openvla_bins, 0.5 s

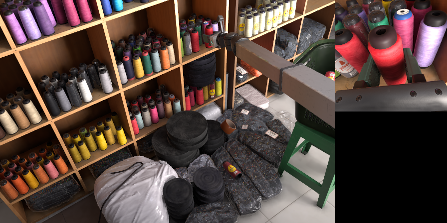R 219 -397 1561, -49 -34 80, 84 -44 32, 42. Camera 1426, -10 -74 -66

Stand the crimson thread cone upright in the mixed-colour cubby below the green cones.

125 125 137 127 127 129 87
